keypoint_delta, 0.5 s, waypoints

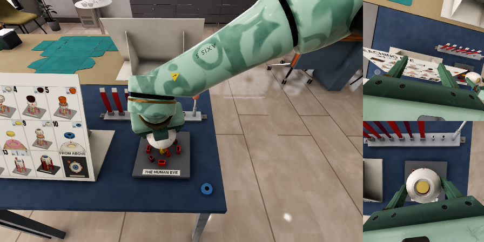R -58 367 298, -5 92 39, 98 -3 22, 82. L -424 148 354, 0 91 42, 100 2 -3, 77. Base. Camera 488, 0 74 68, 100 0 0

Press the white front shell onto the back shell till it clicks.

R499502502510499503491500498 L499502503501500500501500500 B500500500
